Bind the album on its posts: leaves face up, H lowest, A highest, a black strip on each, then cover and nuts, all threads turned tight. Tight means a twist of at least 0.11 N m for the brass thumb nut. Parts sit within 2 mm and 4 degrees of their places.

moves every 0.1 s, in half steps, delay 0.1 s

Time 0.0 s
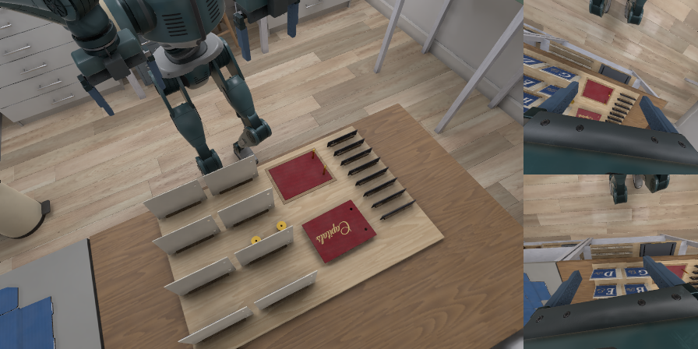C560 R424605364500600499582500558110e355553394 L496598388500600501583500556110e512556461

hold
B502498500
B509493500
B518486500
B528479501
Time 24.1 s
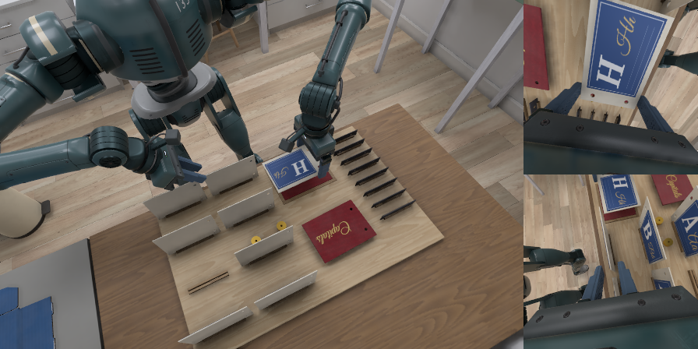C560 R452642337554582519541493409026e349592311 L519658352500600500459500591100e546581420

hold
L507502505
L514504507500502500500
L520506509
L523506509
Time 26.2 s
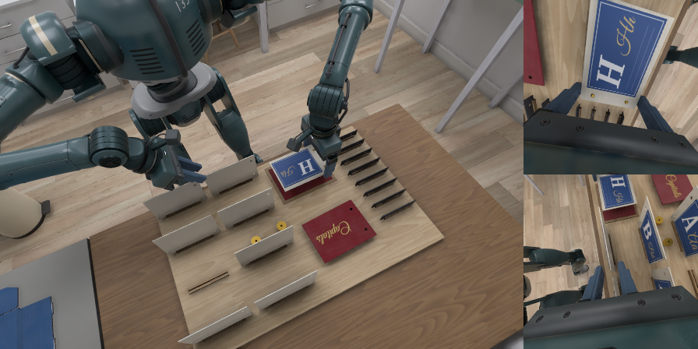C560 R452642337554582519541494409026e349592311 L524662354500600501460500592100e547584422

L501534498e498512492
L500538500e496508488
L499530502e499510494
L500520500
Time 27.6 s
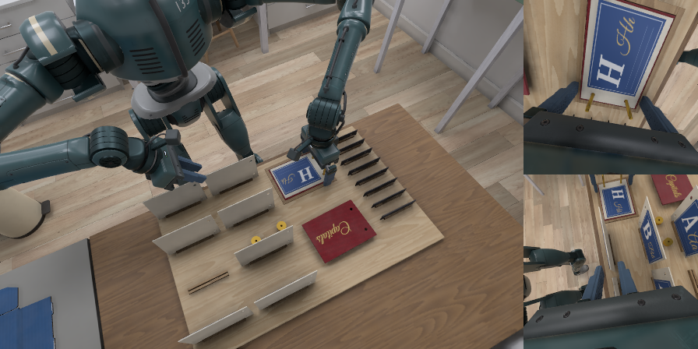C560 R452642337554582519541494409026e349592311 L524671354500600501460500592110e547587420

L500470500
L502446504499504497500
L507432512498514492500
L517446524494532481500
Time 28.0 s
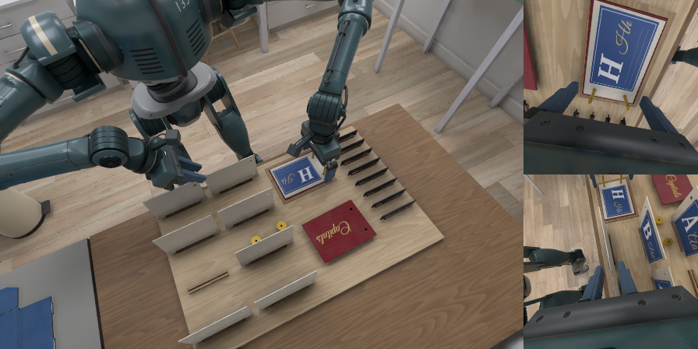C560 R452642337554582519541494409026e349592311 L524663355502600500462501593110e547583423

L528472536489550473500e509472550
L536492547487562467500e512478567
R500500500 L539496549486568464500
L540500552486570461500
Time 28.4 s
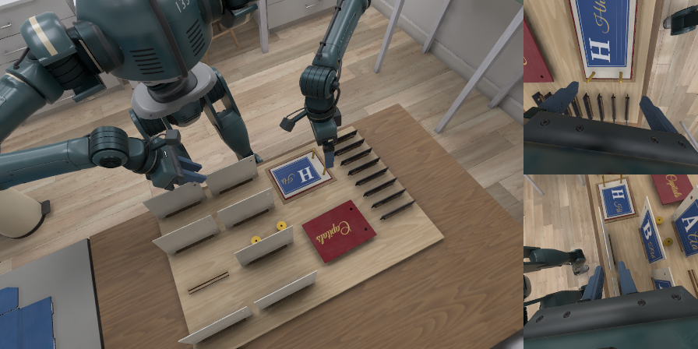C560 R452642337554582519541494409026e349592311 L529657361517598490493511599110e549579432

L540500552486570461500
L540502552486570461500e503540623
L541500550486570461500e490560641
L537502545487568459500e477560639
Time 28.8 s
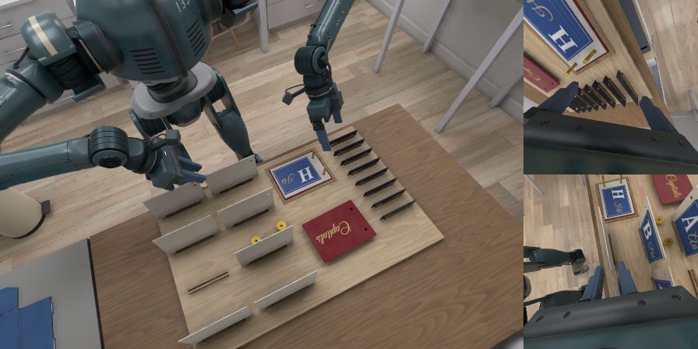C560 R452642337554582519541494409026e349592311 L539657373533587463552515584110e550586462

L531502536486568461500e463548628
L519512522488560465500e463532596
L509524511490550472500
L503528502495530482500
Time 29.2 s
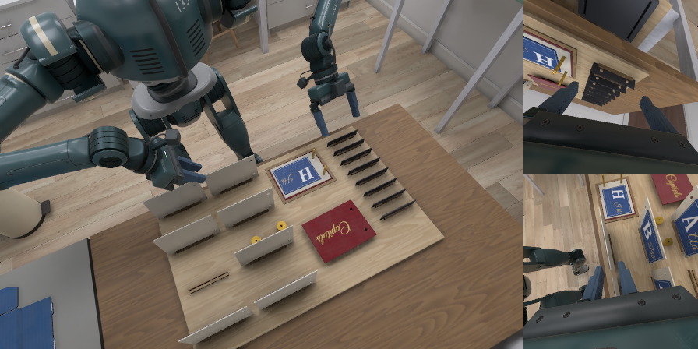C560 R452642337554582519541494409026e349592311 L544659380532574440586504550110e543594483

L503524499498514492500
L501514498
hold
hold
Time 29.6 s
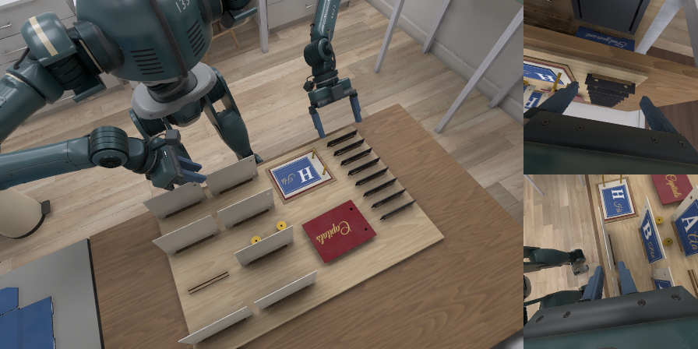C560 R452642337554582519541494409026e349592311 L544663380529571436591499541110e543594483

hold
R502504501 L501504498
R506510502502500501500e511498495 L502510494
R517522504505500503500e524500490 L504520491
R524532504506500502490 L506528487
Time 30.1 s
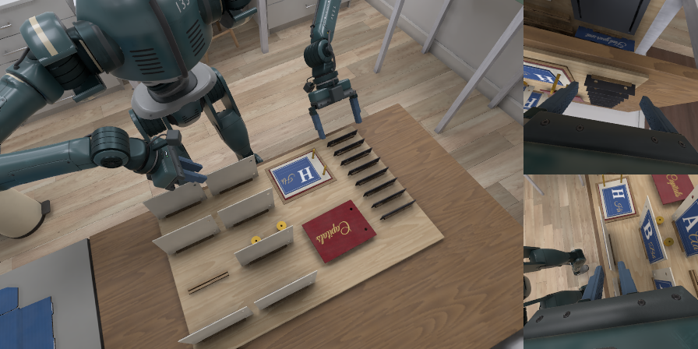C560 R453643337554582519541495409026e351592310 L544664379529571436591499541110e544594481

R525536505506500502500 L505526489500500500500
R521530505505502503500 L504514491
R513518502503502502500
R506508502
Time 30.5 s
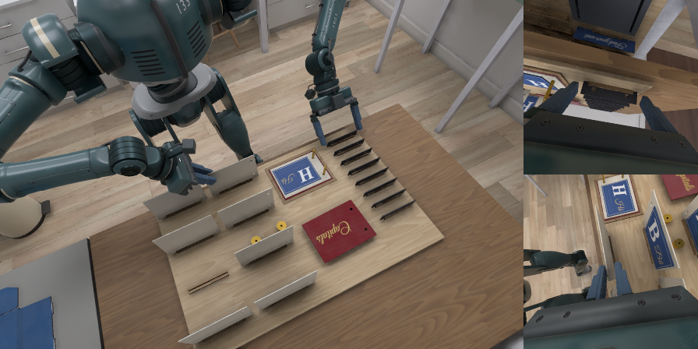C560 R457649338553582522541499409016e356594308 L545668377529571436591499541110e546595478

hold
hold
hold
R500500500500500500484 L500500500500500500484
hold
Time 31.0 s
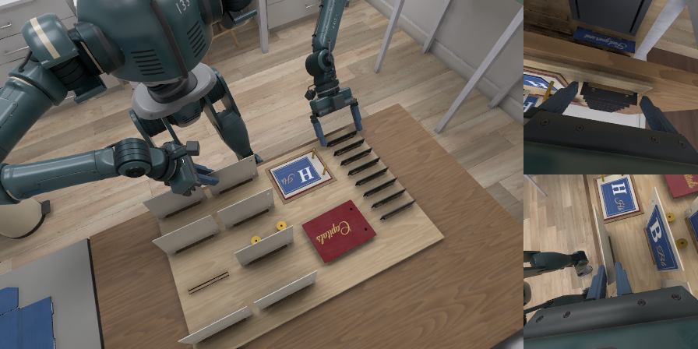C560 R458650338552582523540500409016e357595308 L545669377529571436591499541110e546595477

hold
hold
hold
R501500498500500500500
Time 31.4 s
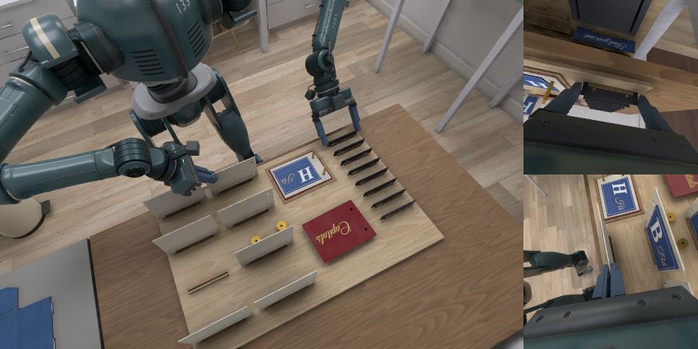C560 R458650339552582523541500409003e357595308 L545669377529571436591499541100e546595477

L500500500500500500494
hold
hold
R501490498 L500488500
R501474498 L500474500
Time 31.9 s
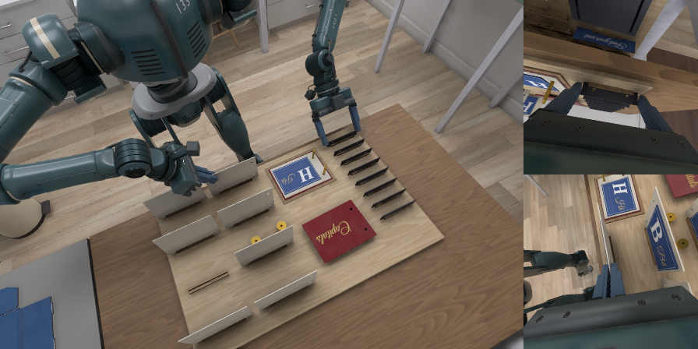C560 R458650338552582524541500409003e357595308 L545669377529571436591499541100e546595477

R501444498 L500450500
R501418498 L498436499501498503500
R500402500503500499500e498460503 L498448496505490513500
R500404500509502501500e496460502 L494472491511480527500e509490480
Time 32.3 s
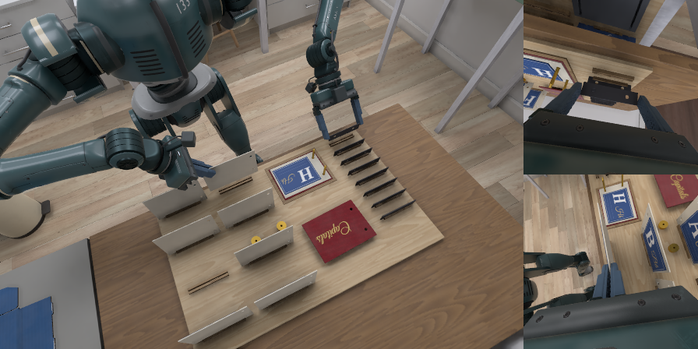C560 R458637338552582523541500409003e356589308 L545658377529572437591501542100e544593481

R503426499524504507500 L490490483515468542500e518488456
R509450501541506511500e507490497 L481500478520460555500e523484438
R526474501557510515500e534514489 L480500472523456562500
R542494499568512518500 L479500474525454563500
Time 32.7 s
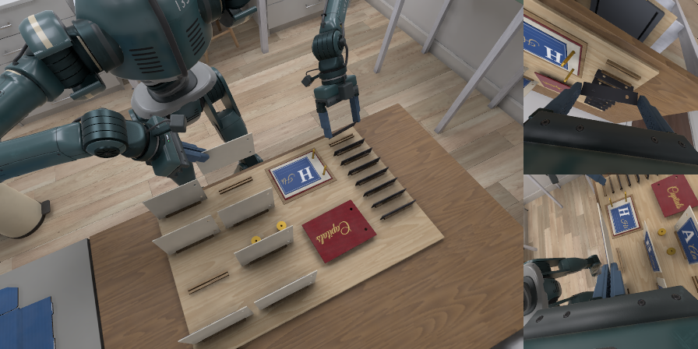C560 R458624338550580535538516409003e357585308 L543656374520584449578518560100e547591473

R558504501572512518500 L479500474525452563500
R567506502572512518500 L478502473525452563500
R571506503571512520500 L478500473524454565500
R570506500571512520500 L476500474522454564500
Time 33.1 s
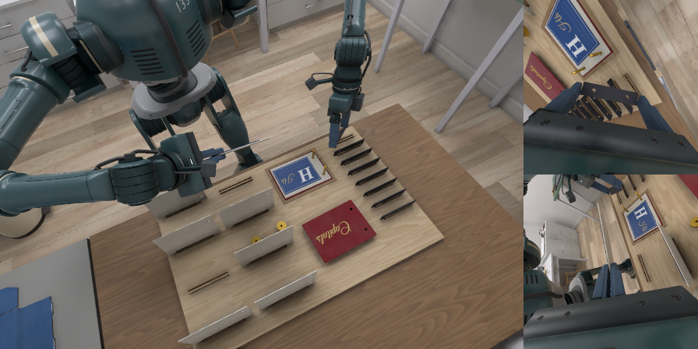C560 R471624338543556570524568431003e375596305 L538656367489595470535532588100e551587456

R570506500571514520500 L476500474522454564500
R570506500571514520500 L478500473522454564500
R570504500566512516500 L479502474523454562500
R567504502560510515500 L481502475523454559500
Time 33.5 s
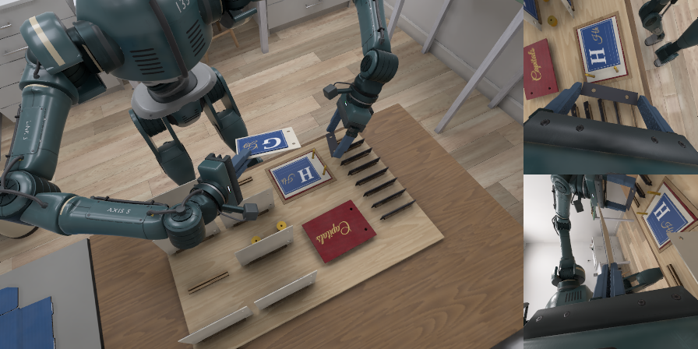C560 R486625338545521587507596473003e390610307 L534656362456586476489522597100e552591448

R553502500541508511500 L483506479518462551500
R539502500523506506500 L487512484513472538500
R520500499511504502500 L492510490507484522500
R509500501 L496504495
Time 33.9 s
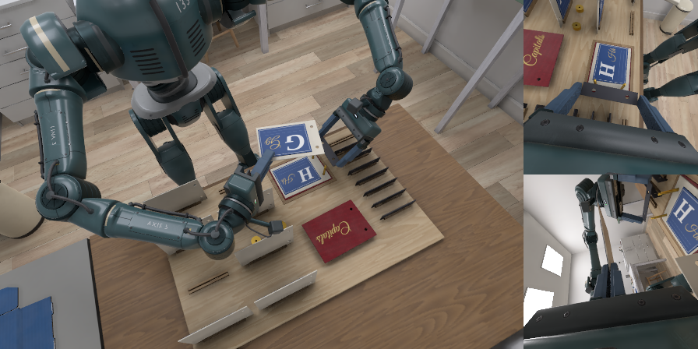C560 R495625338548501588500600498003e397615310 L531657358437573473463503593100e552595444

R500500500500500500500
L500500500500500500500
R500500500
hold
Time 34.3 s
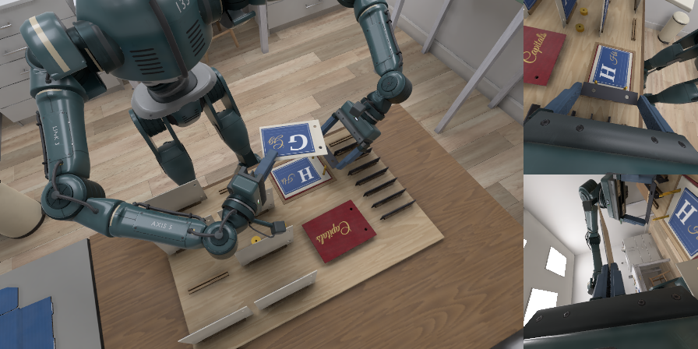C560 R496625338548500588500600500003e398616310 L530658357435571472460500592100e552596444

L498500499
L492500497
L485502494
L480502491500498500500
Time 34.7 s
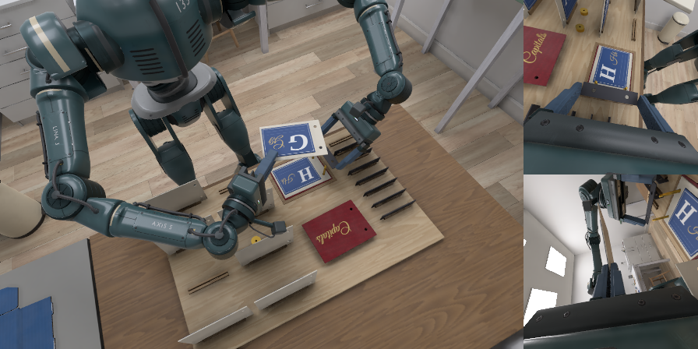C560 R496625338548500588500600500003e399616310 L530658357435571472460500592100e552596444

L478502490
L486500493
L492502497
L497506501e500496500
